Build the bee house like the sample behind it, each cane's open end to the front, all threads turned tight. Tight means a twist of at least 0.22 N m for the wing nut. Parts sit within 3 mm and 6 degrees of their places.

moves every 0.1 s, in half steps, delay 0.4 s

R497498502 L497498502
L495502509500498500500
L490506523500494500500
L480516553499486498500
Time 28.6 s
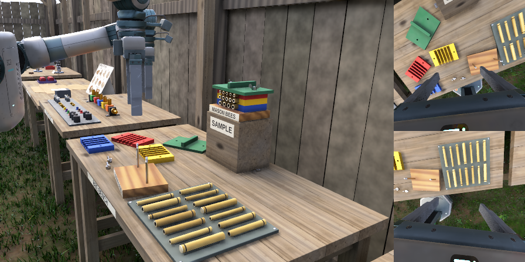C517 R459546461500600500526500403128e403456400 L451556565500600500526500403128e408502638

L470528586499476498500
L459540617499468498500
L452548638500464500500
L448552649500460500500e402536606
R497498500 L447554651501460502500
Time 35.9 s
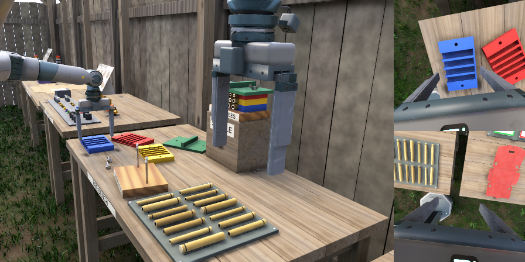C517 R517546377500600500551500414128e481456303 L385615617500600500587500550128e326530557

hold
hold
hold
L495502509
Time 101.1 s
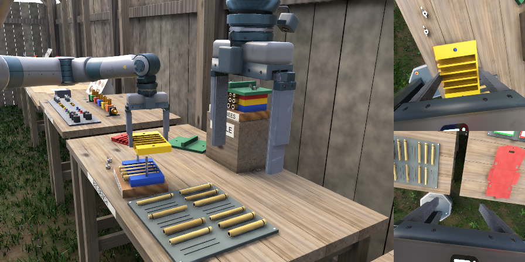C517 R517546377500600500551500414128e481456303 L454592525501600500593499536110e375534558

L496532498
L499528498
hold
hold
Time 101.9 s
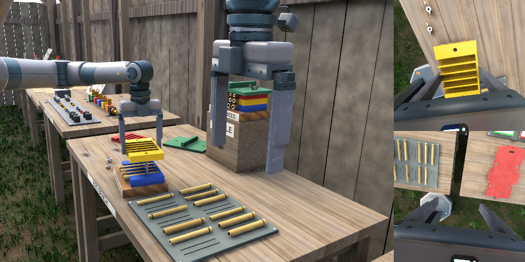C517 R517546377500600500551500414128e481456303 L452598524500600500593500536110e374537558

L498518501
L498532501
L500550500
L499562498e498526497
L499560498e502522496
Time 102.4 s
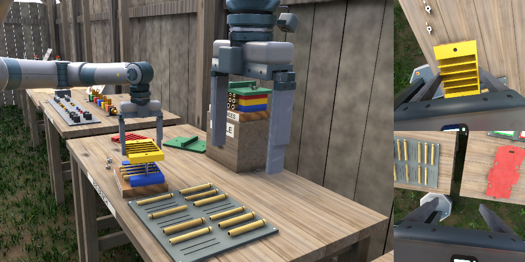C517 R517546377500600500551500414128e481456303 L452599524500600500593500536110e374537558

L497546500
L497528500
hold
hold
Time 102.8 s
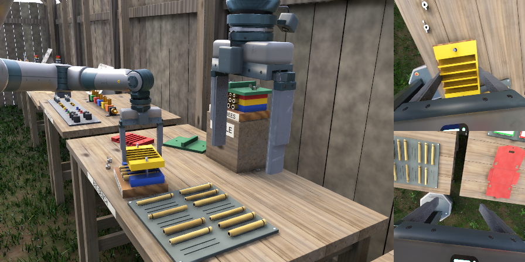C517 R517546377500600500551500414128e481456303 L452607524500600500593500536110e373541557

hold
L499500498500500500516
hold
hold
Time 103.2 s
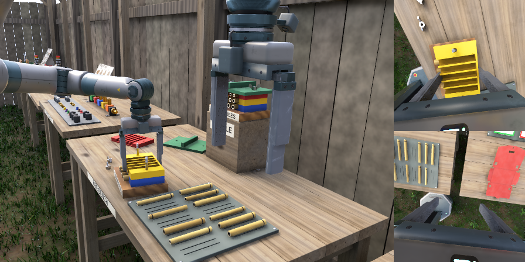C517 R517546377500600500551500414128e481456303 L452612524500600500593500536110e373542557

hold
hold
hold
L499482498
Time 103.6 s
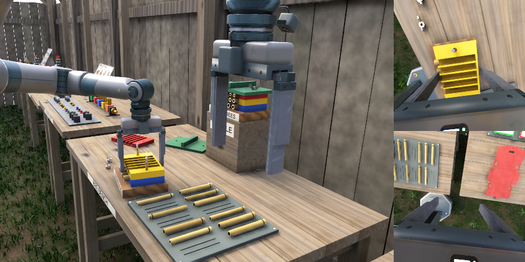C517 R517546377500600500551500414128e481456303 L452612524500600500593500536126e373543557

L499462498
L506424498499506498500
L514392495499514498460
L531366491500530500460
L553358484500548500460
L583372474501574502460
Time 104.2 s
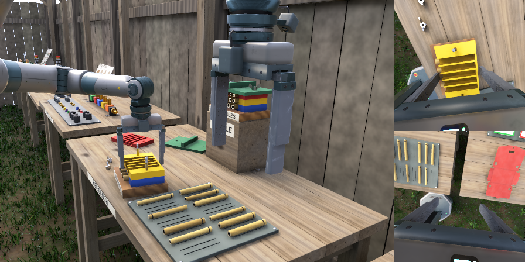C517 R517546377500600500551500414128e481456303 L452607524500600500594500535126e373540557

L609396464500596500460
L618422447502612499478
L614444432502622499500
L595462404502626499500e620472443
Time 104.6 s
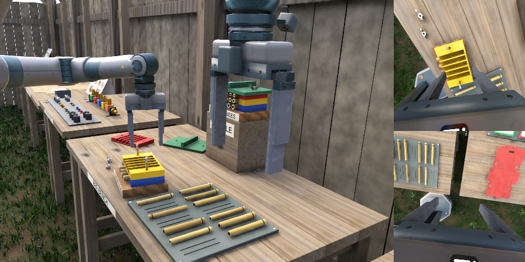C517 R517546377500600500551500414128e481456303 L459586522500600500599500513053e382531556

Re504500505 L572482384502622499500e603462444
L549526389502602499500e576484454
L529574412502576499500e554514466
L513620447500544500500
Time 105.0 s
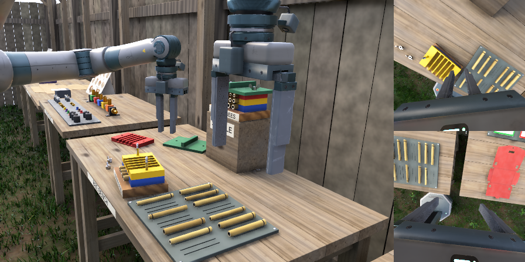C517 R517546377500600500551500414128e481456303 L478576513500600500587500451031e402525548

L503646475
L500652493499508498500
L496646498
L497618500
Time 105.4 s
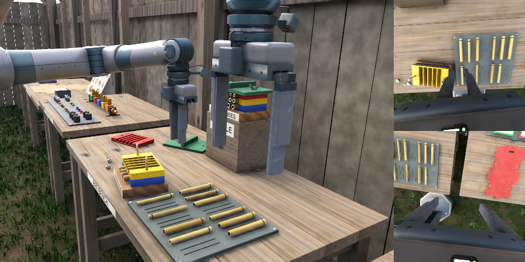C517 R517546377500600500551500414128e481457303 L485584497500600501554501416031e413525541

L497586500
L497548500
hold
hold
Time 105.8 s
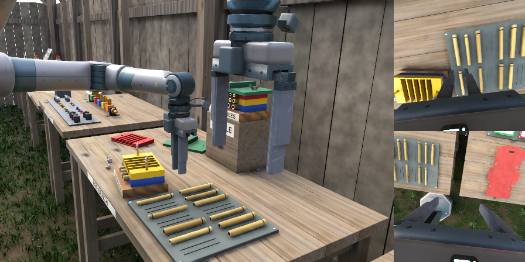C517 R517546377500600500551500414128e481457303 L485608496500600500551500414031e413538541

hold
L498500501
hold
L498504501
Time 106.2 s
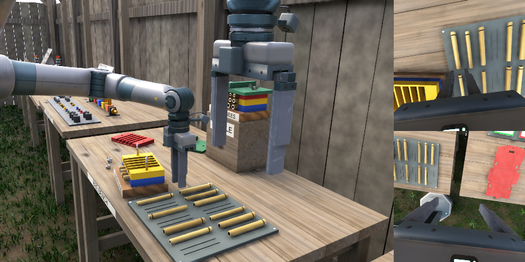C517 R517546377500600500551500414128e481457303 L485614496500600500551500414031e412542540

L500512503
L501522504
L500532503
L498536501
L497536500
L498528501
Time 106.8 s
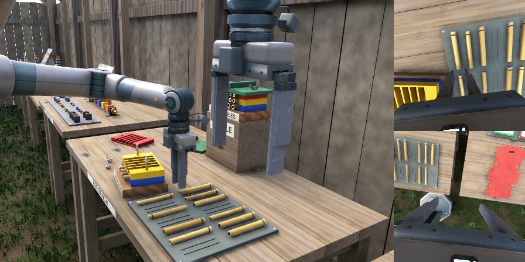C517 R517546377500600500551500414128e481457303 L485615496500600500551500414031e412543540

L498516501500498500500
hold
L499500498
hold
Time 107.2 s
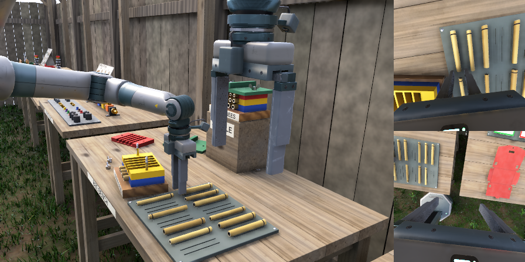C517 R517546377500600500551500414128e481457303 L485621496500600500551500414031e412546539

L497498500500500500479
hold
hold
hold
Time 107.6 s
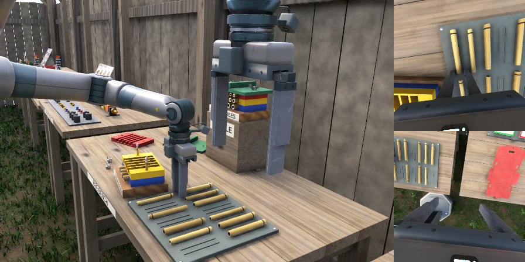C517 R517546377500600500551500414128e481457303 L486623496500600500552500415031e412546539

hold
L497498500500500500494
hold
hold
hold
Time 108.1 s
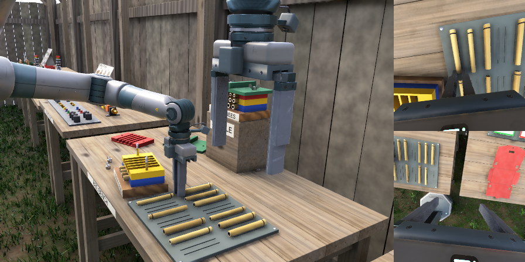C517 R517546377500600500551500414128e481457303 L485623496500600500552500414015e412546539

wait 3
L497486502
L495468506
L489436521499502498500
L478410540
L462396565498506501500
L445398585498508501500
L423412597498510501500
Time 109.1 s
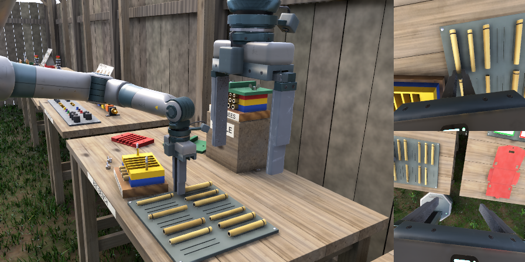C517 R517546377500600500551500414128e481457303 L485619497500600500552500414015e412544540

L400428597500510500500
L377452582500510500500
L359472566501512502500
L348492551501512502500
